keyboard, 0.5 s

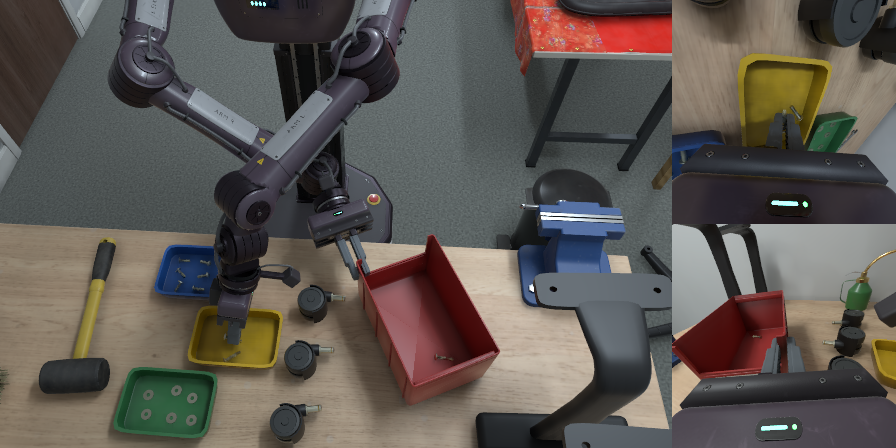R 7 836 451, 34 18 -92, -94 3 -35, 9. L -219 905 363, -20 90 -39, -1 -40 -92, 5. Camera 936, -3 83 55, 100 4 0

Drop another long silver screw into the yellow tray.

R> x1 L> d2 z18
